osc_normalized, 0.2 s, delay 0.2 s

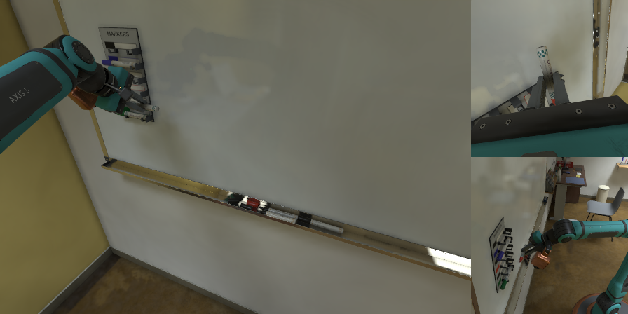R 517 390 1206, 72 26 -64, -60 -22 -77, 15. Camera 221 -278 1432, 63 59 -52, 69 -73 1

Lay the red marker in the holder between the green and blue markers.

[-0.027, 0.179, 0.064, 0.005, -0.012, -0.002, 1.00]
